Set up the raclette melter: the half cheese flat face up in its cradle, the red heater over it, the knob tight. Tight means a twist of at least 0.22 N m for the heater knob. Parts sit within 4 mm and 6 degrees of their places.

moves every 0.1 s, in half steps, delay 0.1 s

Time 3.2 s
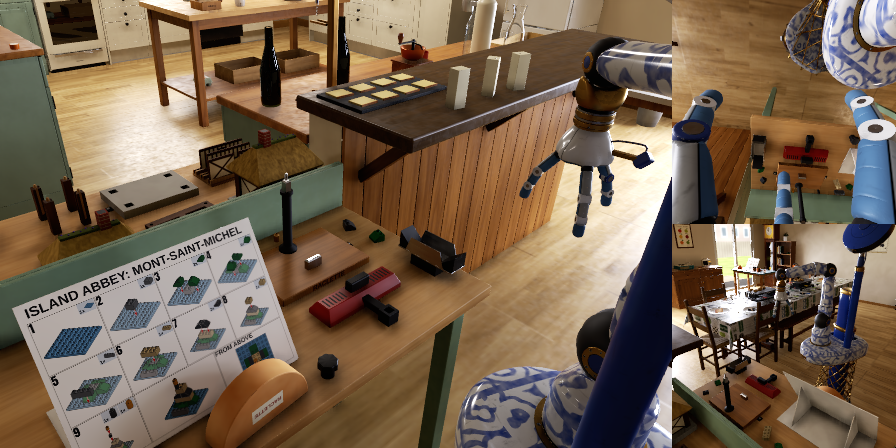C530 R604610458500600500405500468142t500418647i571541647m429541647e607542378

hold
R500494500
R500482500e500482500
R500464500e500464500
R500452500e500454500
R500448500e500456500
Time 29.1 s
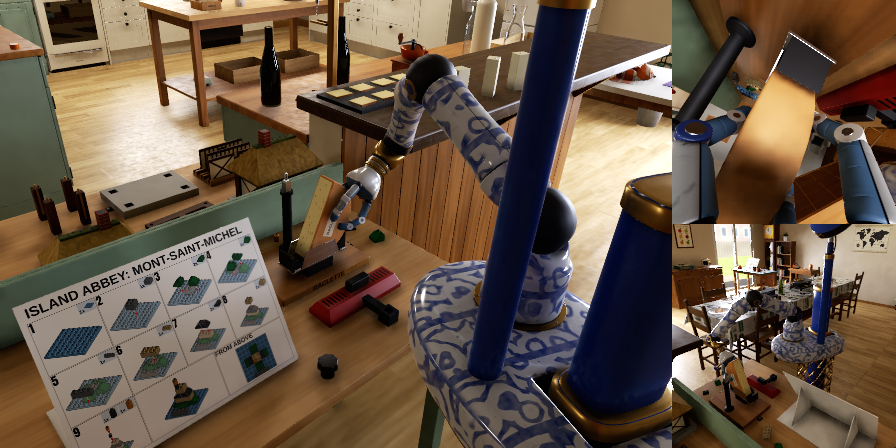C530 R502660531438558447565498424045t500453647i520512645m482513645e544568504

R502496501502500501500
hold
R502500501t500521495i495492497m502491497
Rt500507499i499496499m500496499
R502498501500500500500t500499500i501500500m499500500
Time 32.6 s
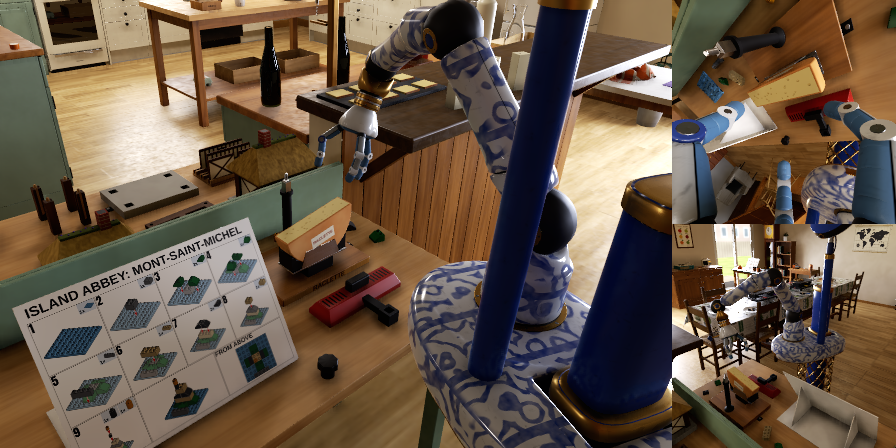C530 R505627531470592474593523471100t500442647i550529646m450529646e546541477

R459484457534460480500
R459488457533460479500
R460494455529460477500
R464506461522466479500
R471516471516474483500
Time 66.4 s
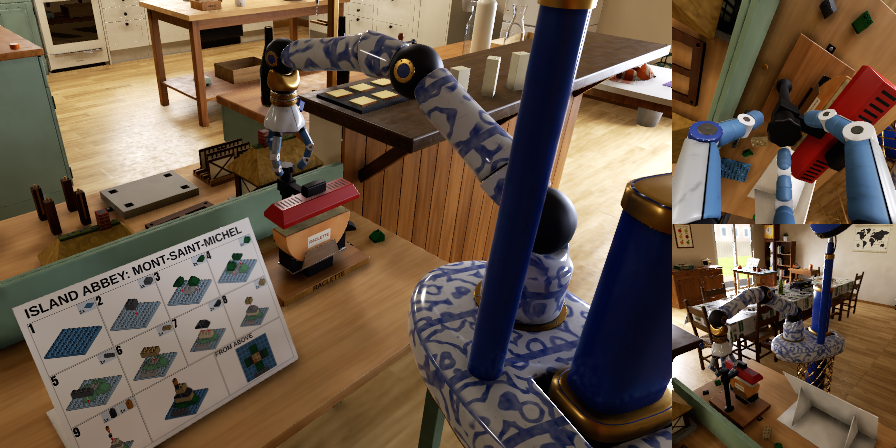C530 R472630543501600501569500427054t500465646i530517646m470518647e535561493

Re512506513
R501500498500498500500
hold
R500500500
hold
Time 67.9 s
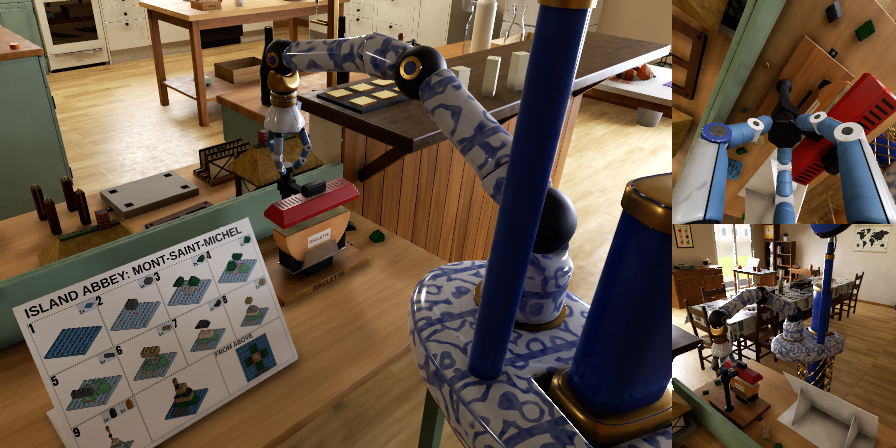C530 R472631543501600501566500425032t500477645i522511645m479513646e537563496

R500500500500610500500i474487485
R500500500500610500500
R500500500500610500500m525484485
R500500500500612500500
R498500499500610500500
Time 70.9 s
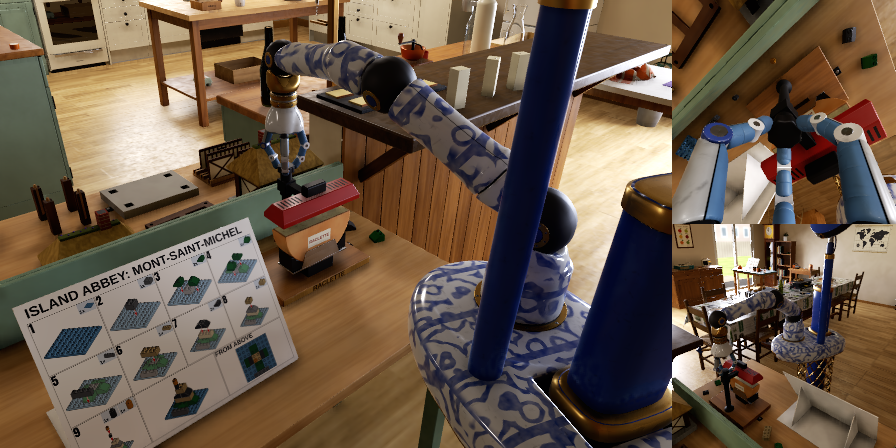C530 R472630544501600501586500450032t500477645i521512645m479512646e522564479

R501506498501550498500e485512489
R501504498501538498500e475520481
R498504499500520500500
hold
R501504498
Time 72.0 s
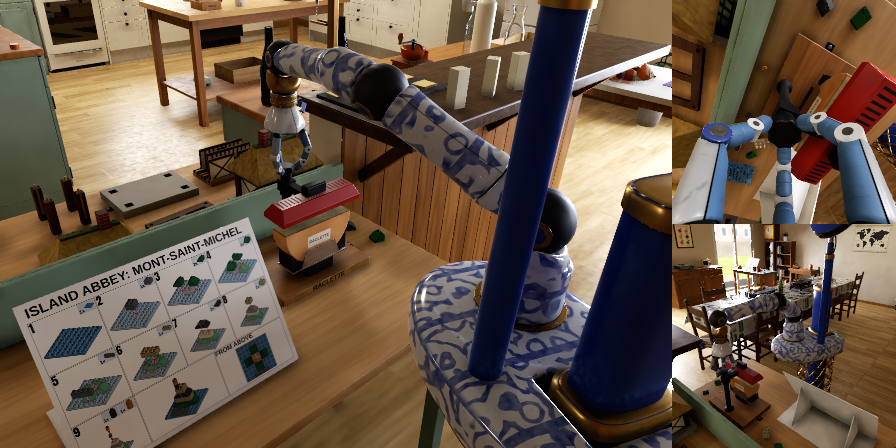C530 R472630544500600501561501421034t500476646i522512646m478513646e518566476

R501500498500452500500t500498500i501501500m498500500
R500500500500414500500t500498500i501501500m498501500
R500500500501394498500t500492500i507504500m494504500
R500500500500390500500i508504500m494504500
R500498500500390500500t500493500i505503500
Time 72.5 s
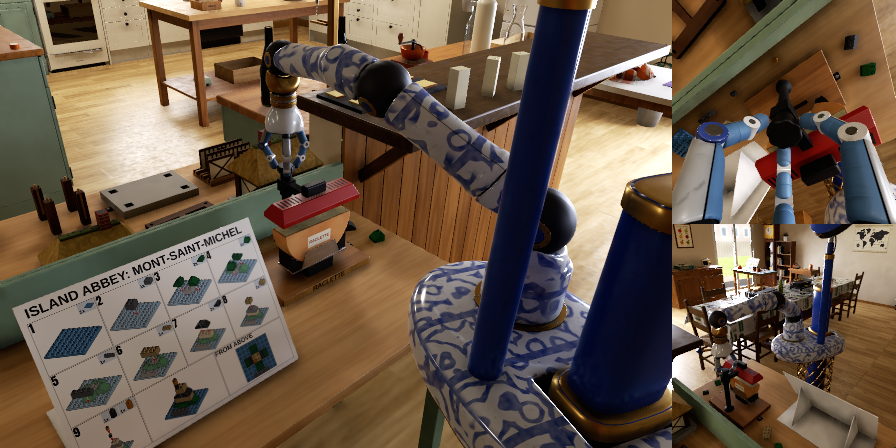C530 R472630543501600501596500473045t500470646i526515646m474515646e520565477

R500498500500390500500e506496507
R500498500498390499500
R501500498498390499500
R502500501500390500500
R500498500500390500500
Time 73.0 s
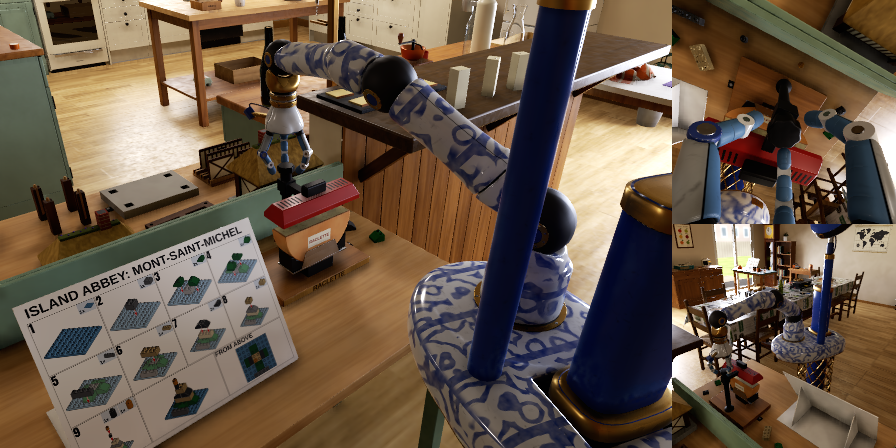C530 R472630543501600501574499567053t500465646i530517646m470517646e522563479

R500498500500390500500
R500500500500390500500
R500500500500390500500
R500498500498390499500
R500498500498390499500
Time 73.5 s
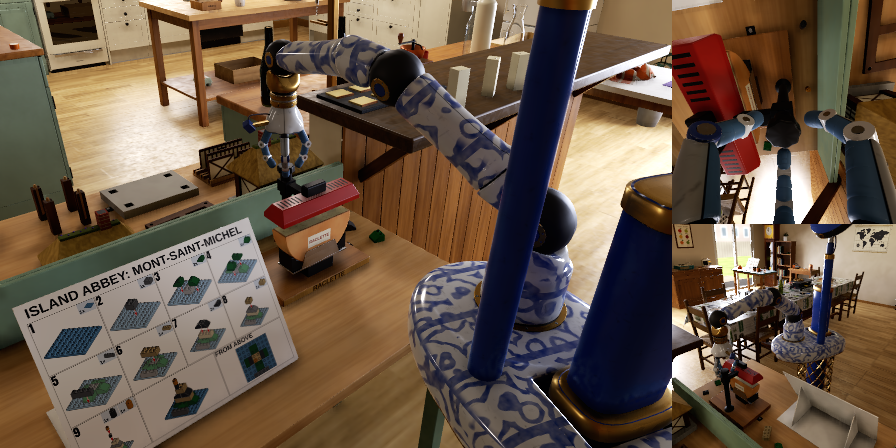C530 R472630543500600501483499598053t500465646i530517646m470517646e525561482

R500500500500390500500
R500500500500390500500
R501500498500390500500e506496507
R502500501500390500500
R500498500500390500500
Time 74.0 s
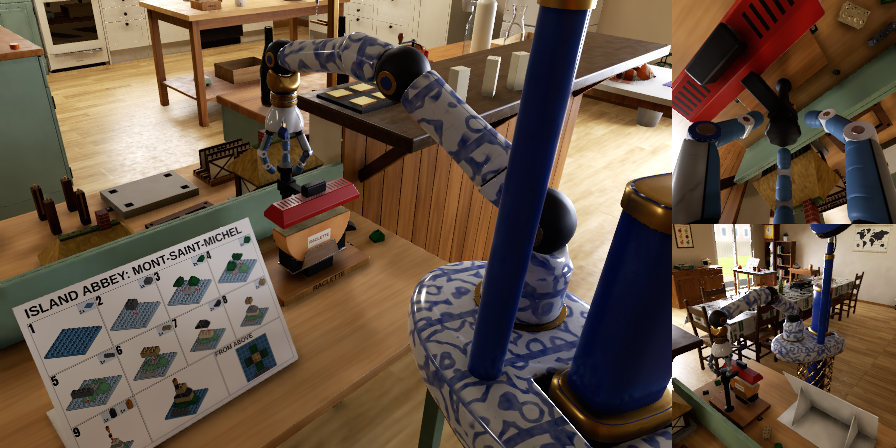C530 R472630543500600501407500537053t500465646i530517646m470517646e528561485

R500498500501390498500
R500500500501390498500
R500500500500390500500
R502498501498390499500
R502498501500390500500
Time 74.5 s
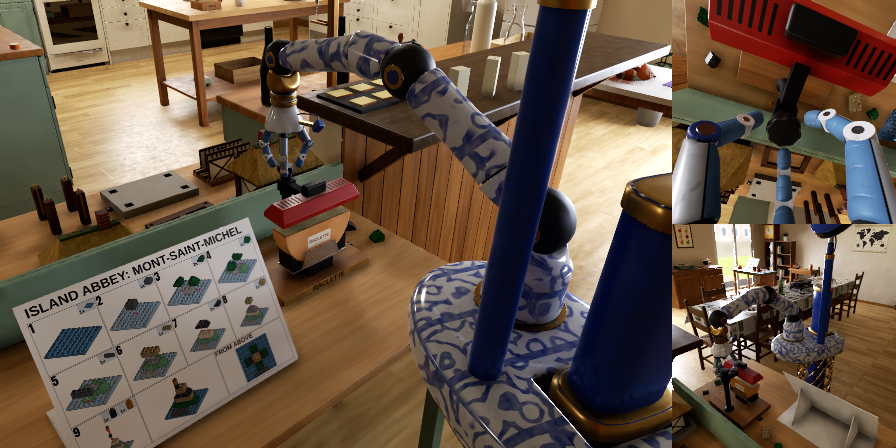C530 R472630543500600501419501441053t500465646i530517646m470517646e531560488

R500500500500390500500
R501500498500390500500
R500500500500390500500
R500500500500390500500
R500498500500396500500
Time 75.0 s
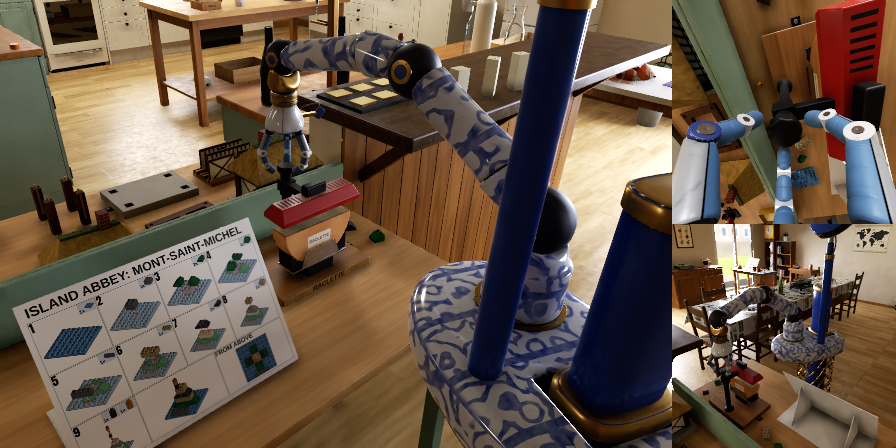C530 R472630543500600501508501400053t500465646i530517646m470517646e534561491

R500498500500418500500
R500500500500442500500
R500500500500454500500
R501500498500456500500
R503500499500460500500e515506517
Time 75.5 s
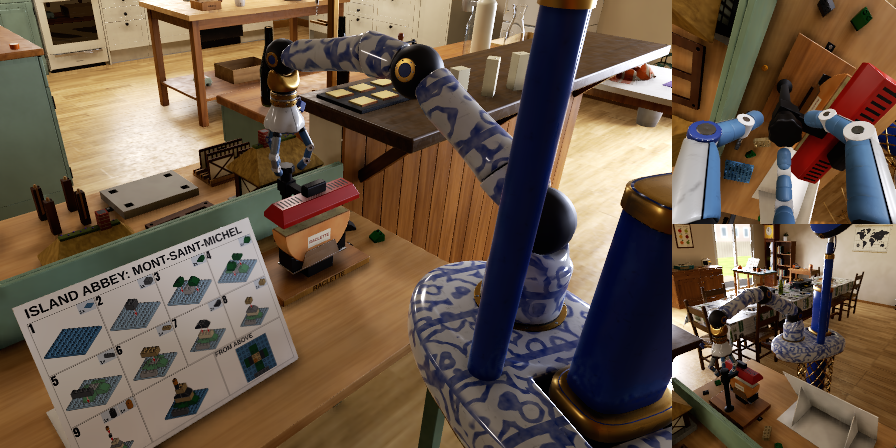C530 R472630544501600501566500425053t500465646i530517646m470517646e536562493

R502498501500474500500
R501498503
hold
hold
hold
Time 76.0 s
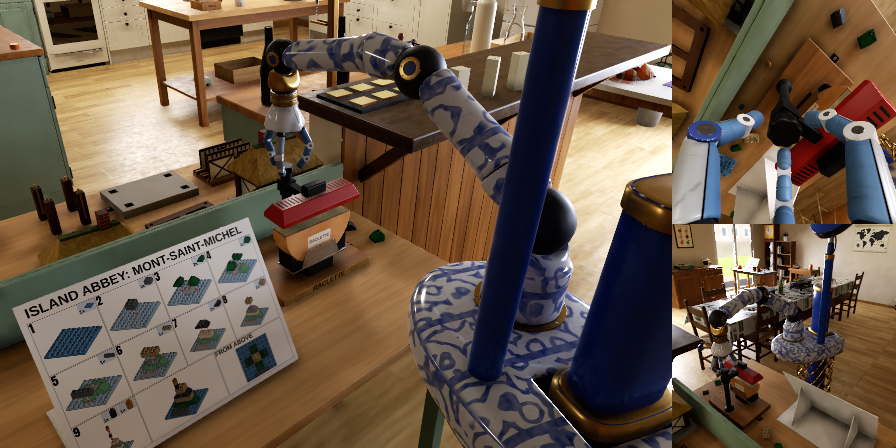C530 R472630543501600501577500436053t500465646i530517646m470517646e538563496

hold
R500500500500502500500t500504500i496498500m504497500
Rt500510500i491495500m509495500
R500502500500504500500t500511500i491495500m510494500
Rt500510500i491495500m509495500
R500502500500504500500t500503499i494497498m506496498
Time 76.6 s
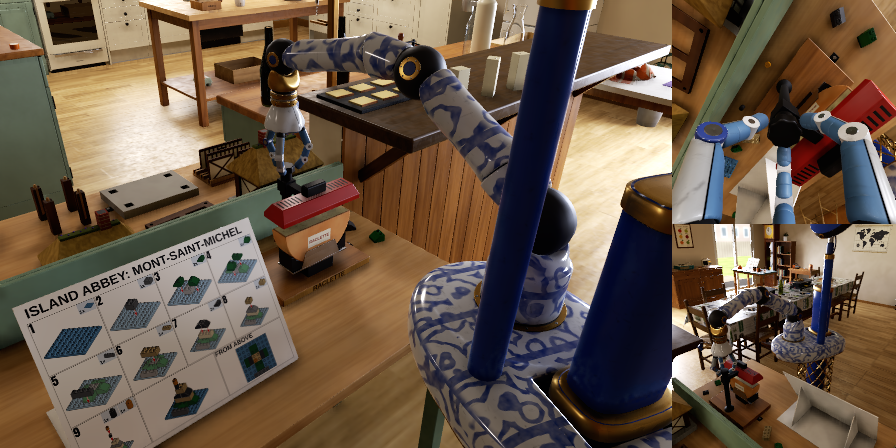C530 R472630543501600501576500435038t500473646i524514646m476514646e537563496

R500502500500510500500t500509495i486492493m515492492
R500502500500546500500t500514493i481489489m520488488
R500502500500586500500t500516492i479489488m522487487
R500500500500606500500t500512495i483492491m516490491
R500500500500610500500t500514494i480491490m519488490
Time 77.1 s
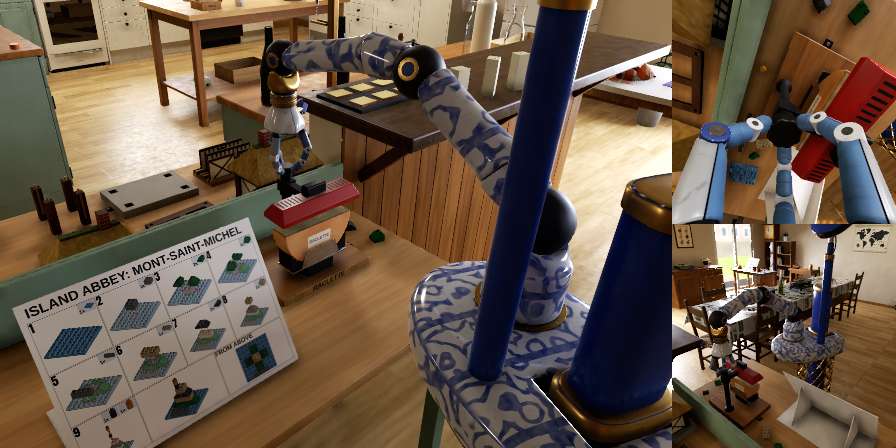C530 R472631543501600501550500413032t500476645i522511645m479512645e537562495

R500500500500610500500t500516493i477489488m521487488
R500500500500610500500t500518492i475488486m524485486
R500500500500610500500
R500500500500608500500
R500500500500608500500m523485486
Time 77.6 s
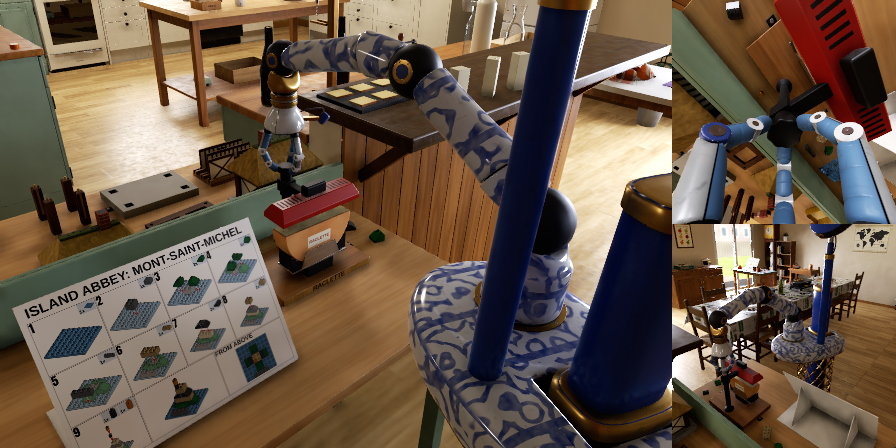C530 R472631543501600501453501412032t500476645i522511645m480512645e534561492

R500500500500610500500
R500500500500610500500
R498502499500610500500
R498502499500610500500
R498502499500610500500
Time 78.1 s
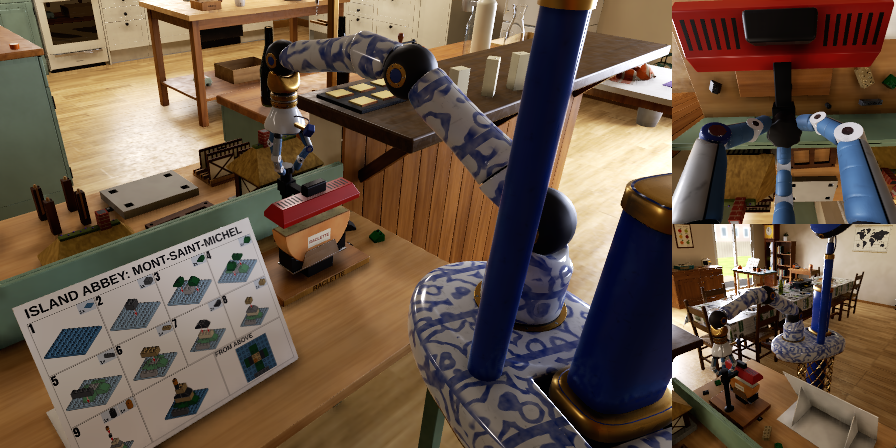C530 R472631543501600501400501492032t500476645i522511645m480512645e532561489

R498502499500610500500
R500502500500610500500
R500502500502608501500
R497502501502610501500
R497502501500610500500
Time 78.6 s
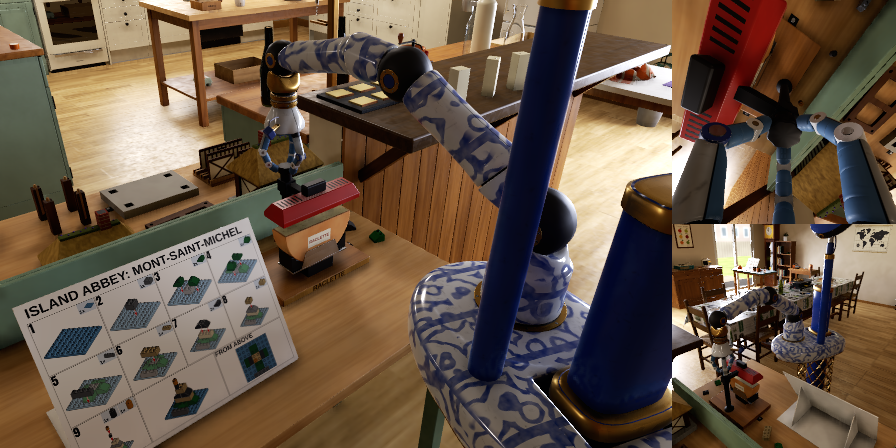C530 R472631543501600501440500580032t500476645i521511645m479512645e529561486

R497502501500610500500
R500502500502610501500
R500502500502610501500
R499502502500610500500
R499502502500610500500
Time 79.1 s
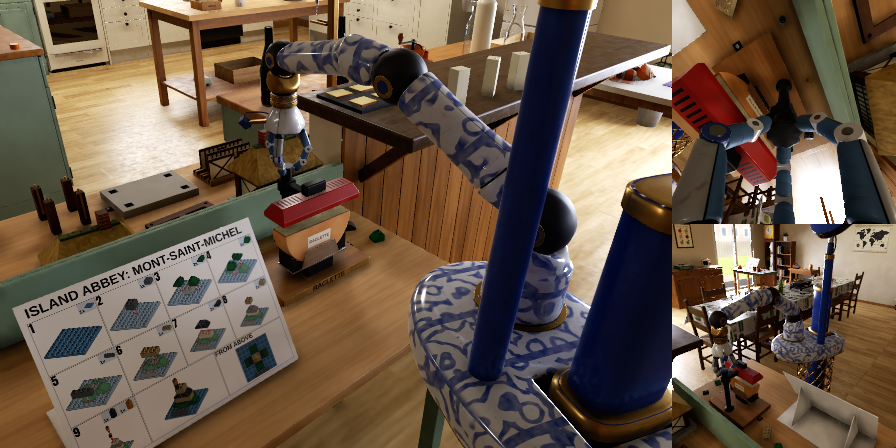C530 R472631543501600501535499594032t500476645i521511645m479512645e526561483

R500502500502610501500
R500502500502610501500
R500502500500610500500
R499502502500610500500
R500502500501610498500
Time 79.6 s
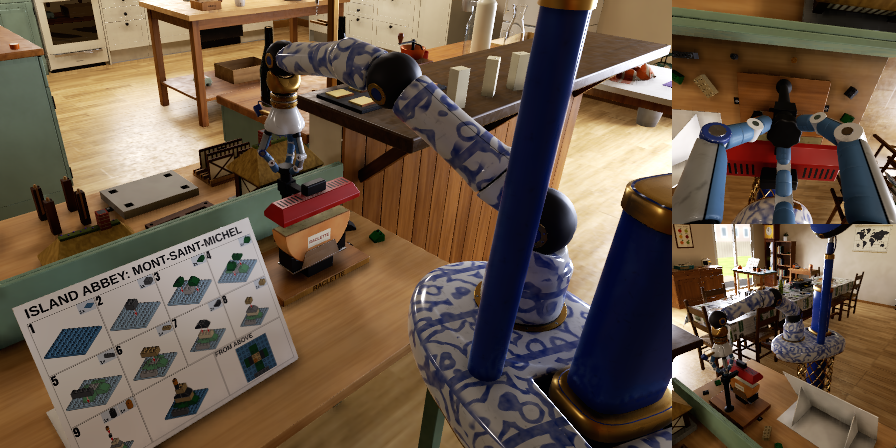C530 R472631543500600501598500520032t500476645i521511645m479512645e524562481

R500504500501606498500
R500504500500586500500
R500502500502566501500
R499502502500556500500t500518491i472493486m520482486
R502504501501552498500i470496486m518479487e479516487
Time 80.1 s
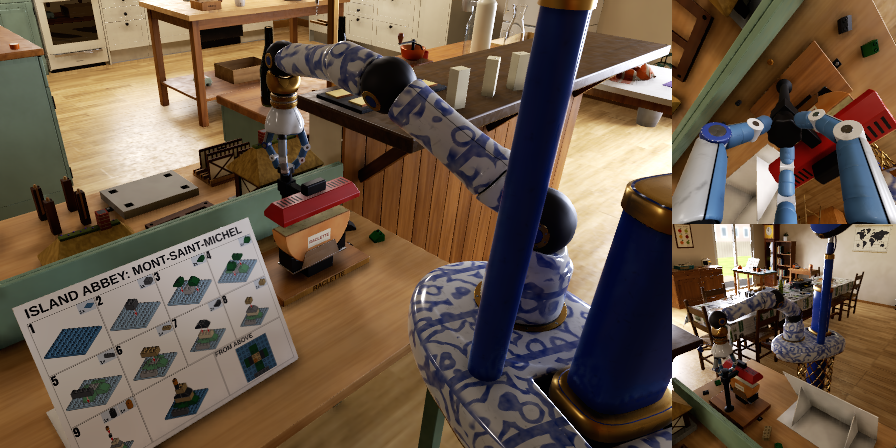C530 R472631543500600501580500440032t500477645i524507645m483516645e521564478

R502504501501536498500i469499486m515475487e475520481
Ri470502487m515472486
Ri469504487m514470486
Ri469505487m513469486
Rt501517492i469506488m513468486
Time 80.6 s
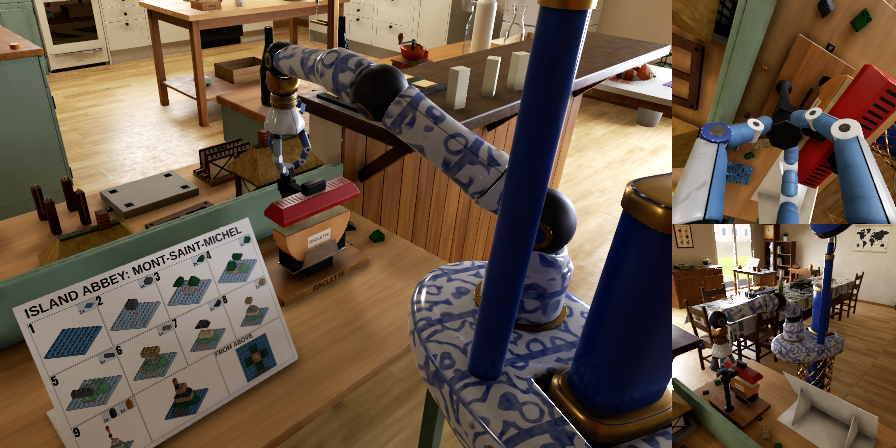C530 R472631544501600501563501422032t500477645i523504644m484519645e518566476

Rt501515493i473501489m515473487
Rt500506497i489500496m507489496
Rt500499500i500501500m500500501
Rt500499500i501501500m499500500
Rt500499500i501502500m498501500
Rt500498500m497500500
Rt500496500i503504500m494501500
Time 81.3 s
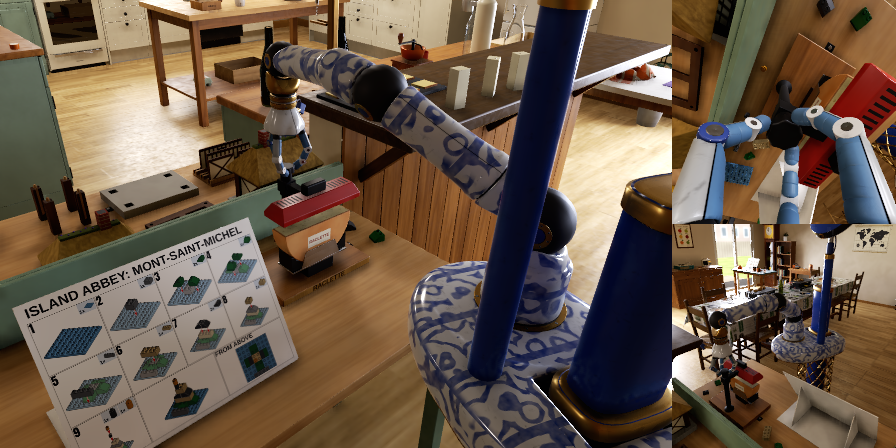C530 R472631543501600501562500422037t500475645i526503644m483521645e518567476

Rt500487501i510510501m486501501
Rt500486501i513516501m485501501
R500498500i508513502m487500501
Rt500495501i503508501
Ri499503501m496499501
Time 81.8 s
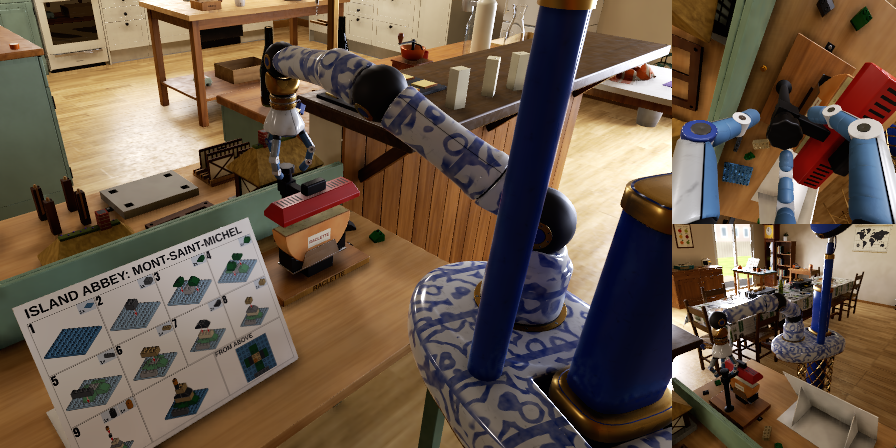C530 R472631543501600501562500422064t500460646i537518646m467521646e518567476

R500498500
R500482500500492500500
R502460501500484500500
R503444497500480500500
R507438494500478500500
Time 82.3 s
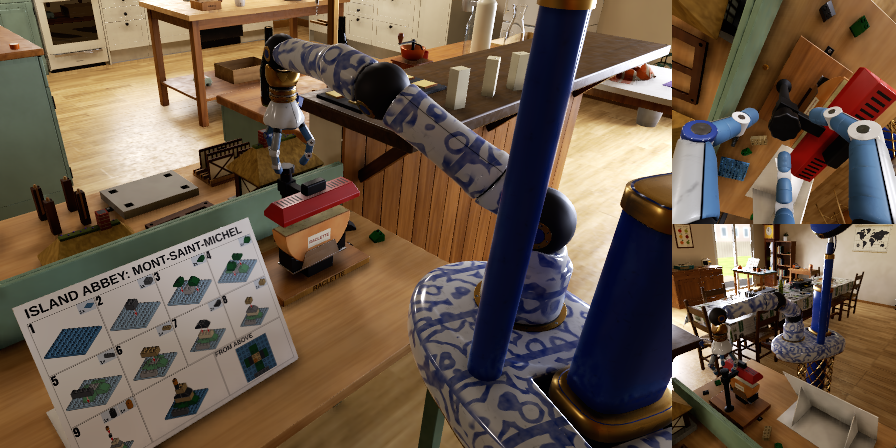C530 R472626543501600501568500427066t500459647i536520646m465521647e519566477

R517438479500480500500
R532442464498486499500
R545448447498492499500
R553456440500496500500
R551464443e533436431
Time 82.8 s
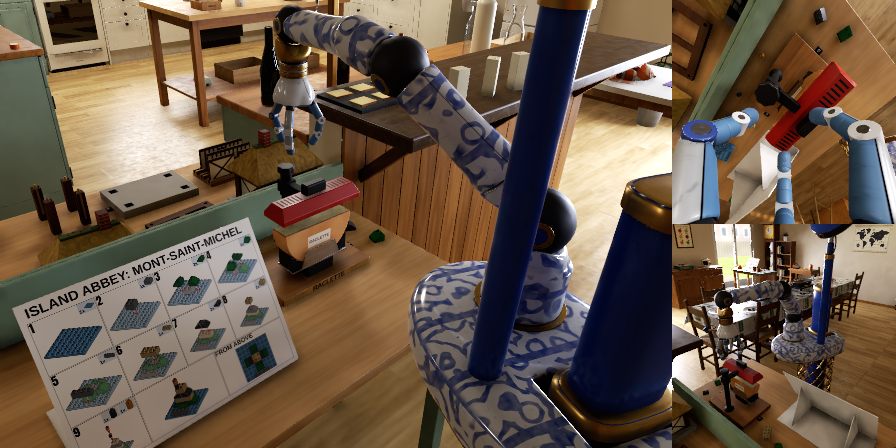C530 R480611535500600501577500436066t500459647i536520647m465521647e524553469

R542472455
R523484475
R508494490
hold
hold
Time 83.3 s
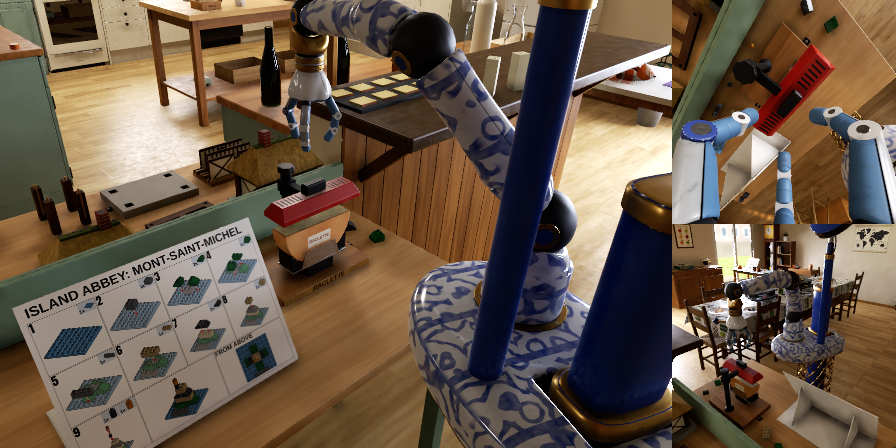C530 R487606527500600501577501437066t500459647i536520647m465521647e531542457

hold
hold
hold
hold
hold
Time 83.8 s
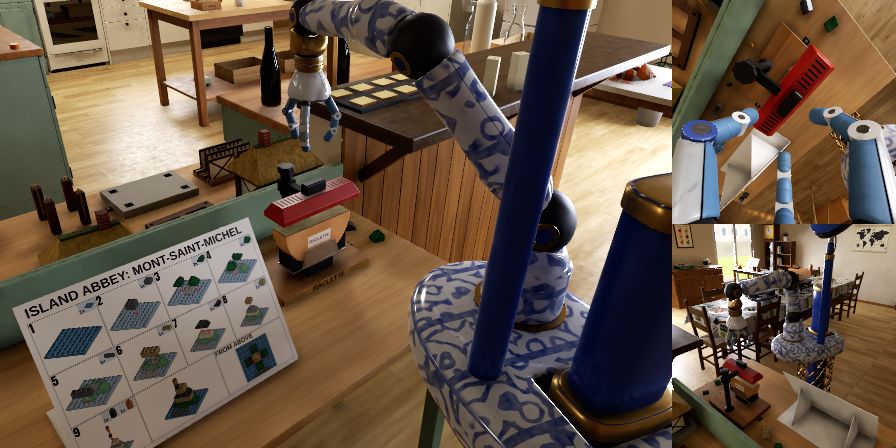C530 R487606527500600501577500436066t500459647i536520647m465521647e531543458

hold
hold
hold
hold
hold
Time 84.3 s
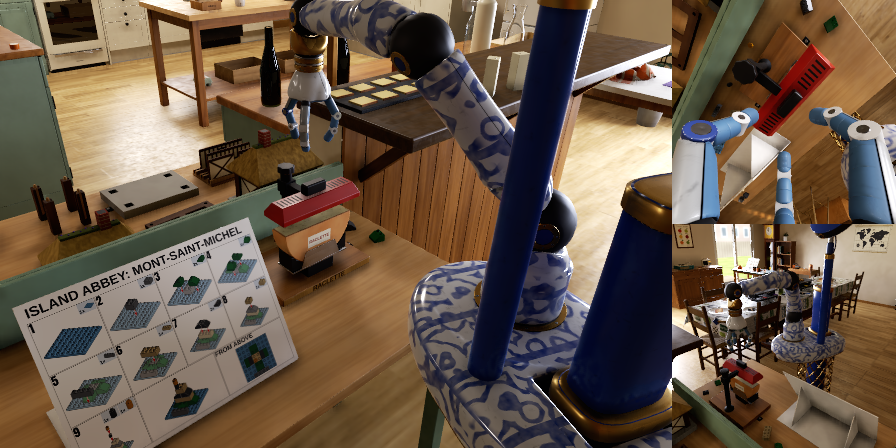C530 R487606527500600501577500436066t500459647i536520647m465521647e531543458

done
